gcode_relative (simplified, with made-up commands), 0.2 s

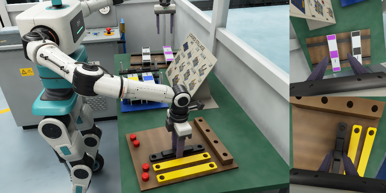R 569 -409 843, 0 0 -100, 27 -96 0, 37. L 561 460 1037, 0 0 -100, -100 -5 0, 72. Base. Camera 483 -1081 1539, -4 84 -55, 100 2 -4

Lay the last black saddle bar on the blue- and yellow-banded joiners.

T1 G91 G1 X0.0 Y0.0 Z0.0 A0.0 B0.0 C0.0 S0.2
